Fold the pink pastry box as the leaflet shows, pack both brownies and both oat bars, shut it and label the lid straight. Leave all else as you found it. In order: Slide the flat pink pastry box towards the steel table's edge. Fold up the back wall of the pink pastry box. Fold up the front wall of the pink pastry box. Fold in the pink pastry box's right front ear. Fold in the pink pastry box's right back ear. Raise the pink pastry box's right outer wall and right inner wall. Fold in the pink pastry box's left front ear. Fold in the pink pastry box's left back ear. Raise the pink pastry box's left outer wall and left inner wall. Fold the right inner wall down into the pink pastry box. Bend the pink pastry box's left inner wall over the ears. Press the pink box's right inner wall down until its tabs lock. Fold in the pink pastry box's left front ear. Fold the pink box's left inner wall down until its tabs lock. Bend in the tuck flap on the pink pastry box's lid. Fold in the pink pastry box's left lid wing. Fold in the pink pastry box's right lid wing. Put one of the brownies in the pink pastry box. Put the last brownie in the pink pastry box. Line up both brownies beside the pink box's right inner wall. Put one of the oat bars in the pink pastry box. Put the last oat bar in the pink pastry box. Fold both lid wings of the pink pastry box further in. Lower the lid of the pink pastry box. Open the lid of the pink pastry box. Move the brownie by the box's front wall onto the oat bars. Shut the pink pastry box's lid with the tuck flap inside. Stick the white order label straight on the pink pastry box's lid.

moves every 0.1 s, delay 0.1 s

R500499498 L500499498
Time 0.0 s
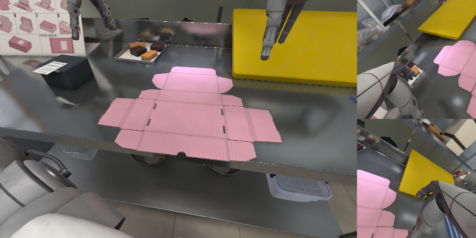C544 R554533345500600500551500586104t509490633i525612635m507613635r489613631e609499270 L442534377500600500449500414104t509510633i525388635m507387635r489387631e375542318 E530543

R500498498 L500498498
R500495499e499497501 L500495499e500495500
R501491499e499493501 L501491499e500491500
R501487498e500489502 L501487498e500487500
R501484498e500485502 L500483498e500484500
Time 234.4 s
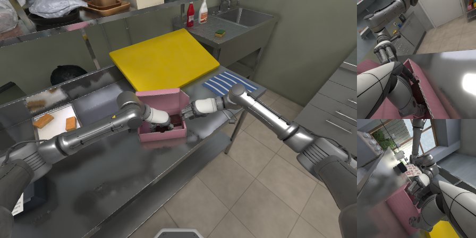C549 R514642374443579524419450469030t515528634i526575635m507573636r490544571e609607300 L483651362498598517401500489039t512488634i517413635m507453574r489456566e391607298 E500549

L509499499t499495500
Ri500496500 L509498499t499495500
L506498500t499495500
Lt499494500i500501500
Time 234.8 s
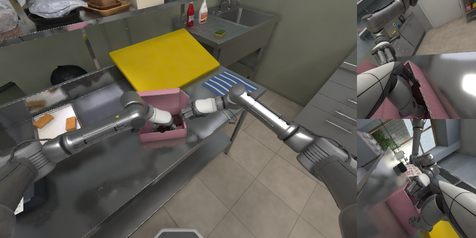C549 R514642374443578524419450469029t515528634i526573635m507573636r490544571e609607300 L487651362498598517401499489040t512490634i516414635m507453574r489456566e394608300 E500549

Lt499494500
Lt499494500
L500499499t499494500
L493499499502499500500t499494500
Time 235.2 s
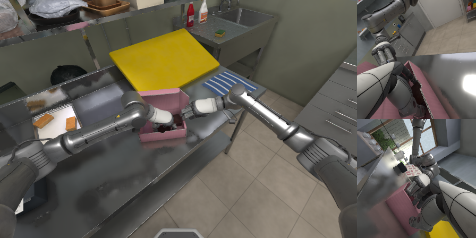C549 R514642374443578524419450469030t515528634i526574635m507573636r490544571e609607300 L487652362498598517401499489040t512490634i516414635m507453574r489456566e394608300 E500549

L485498498503498500500t499494499
L481499497502498500500t499495499
L481500497502498500500t499496500i501504500
L487502498t499496500
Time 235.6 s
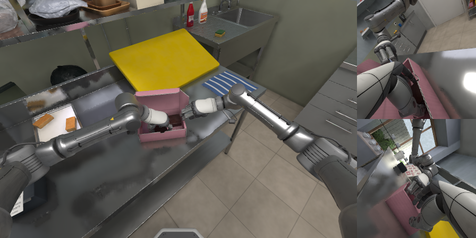C549 R514642374443578524419450469030t515528634i526574635m507573636r490544571e609607300 L481651361497598520401500487038t512487634i516412635m507453574r489456566e390608297 E500549

L492503499501499500500t499496500
Lt499496500i500504500
Lt499496500
Ri500497500 Lt499496500
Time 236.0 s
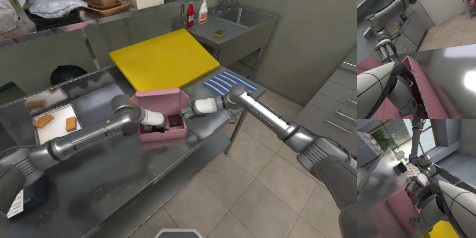C549 R514642374443578524419450469030t515528634i526574636m507573636r490544571e608607300 L478652361497598521401500486040t512488634i517410636m507453574r489456566e387608294 E500549

Lt499496500
Lt499497500i500503500
Lt500499500i500501500
Lt500501500i500499500
hold
Lt500501500
L500500499t500502500i500499500
hold
Lt500501500
L500498500t500499500
Ri500497499 L500490500
L501483501501500501500
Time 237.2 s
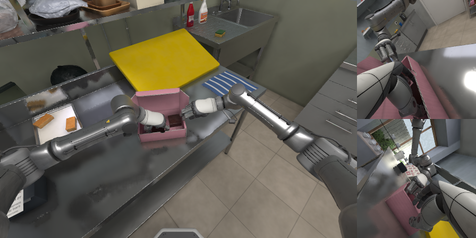C549 R514642374443578523419450469030t515528634i526574635m507573636r490544571e609607300 L478651361497598521401500486042t512489634i517409636m507453574r489456566e387607294 E500549

L506484507505499501500
L512490515509498501500i500499500m500500501r500500501
L517495521512497501500t500501500i500498500m500500503r500501503
L519497524514497501500m500500504r500501504
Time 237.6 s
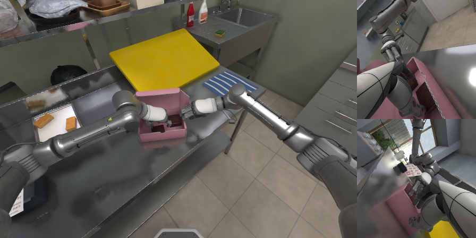C549 R514642374443579524419450469029t515528634i525574635m507573636r490544571e609607300 L482647367495595531401500483042t512489634i517408636m507453576r489456567e391608297 E500549

Ri500497500 L519499525515497500500m500500504
L518499523515497500500t500501500r500500502
L513502516511498501500
L507505509507499501500m500500501r500500501
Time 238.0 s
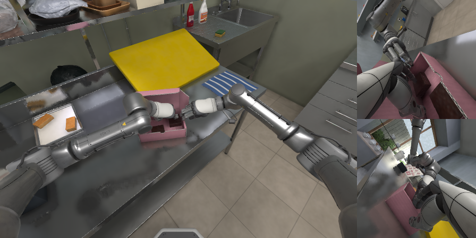C549 R514642374443578523419450469030t515528634i525574635m507573636r490544571e608607300 L489646376493588546402503480043t512490634i517407636m507453579r489457570e398613298 E500549

L503508504
L501508500
L500505499
hold
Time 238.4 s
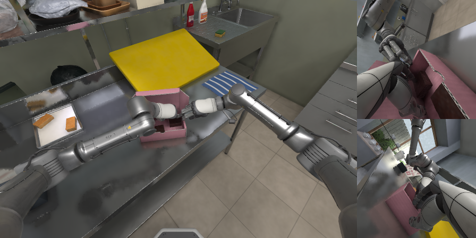C549 R514642374443578524419450468030t515528634i525574635m507573636r490544571e609607300 L490649378493586550402504480044t512490634i516407635m507453580r489457571e401616297 E500549

R500503499
hold
Ri501497500
L497501500499501501500
L494500500499502502500
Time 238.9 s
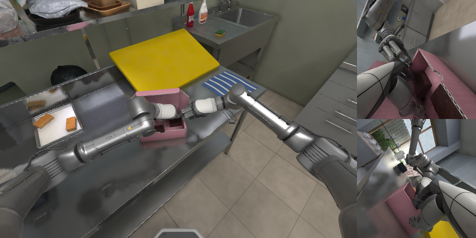C549 R514642374443578524419450468030t515528634i526574636m507573636r490544571e608607300 L490649379493586550402504480044t512490634i516407635m507453580r489457571e401616297 E500549

L492500500499502502500
L491500500499503502500i501502500
L490500501500503503500i501503500
Ri500496499 L490500501500503503500i502504500
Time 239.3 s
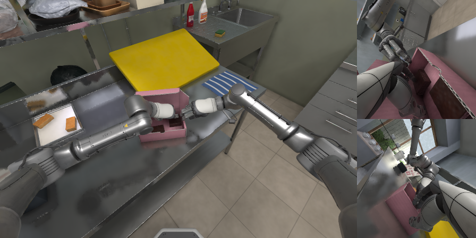C549 R514642374443578524419450469030t515528634i526574636m507573636r490544571e608607300 L487648379493586550401501484045t512490634i516405635m507453580r489457571e397613298 E500549

L491500501499503503500
L491500501499504503500i502504501
L493501500i501504501
Li501505501
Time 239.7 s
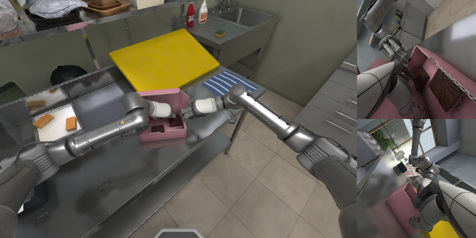C549 R514642374443578524419450469030t515528634i526574635m507573636r490544571e608607300 L484648380493586551401499488045t512490634i516405635m507453580r489457571e395610299 E500549

hold
Li501506500
L499500499
L500496497498499502500
Ri499496500 L502492494496498503500
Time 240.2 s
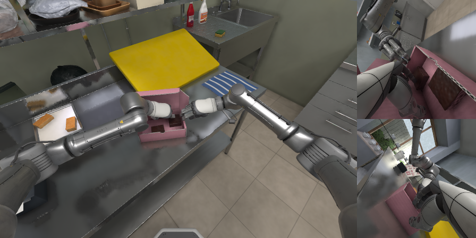C549 R514642374443578524419450469030t515528634i526574635m507573636r490544571e608607300 L484648379492586550401498488042t512490634i517410636m507453580r489457571e395609299 E500549

L506490486494497506500i501500500
L509492479491495510500i499497500e515496514
L510494475489494512500i499496500
L509496476490494512500
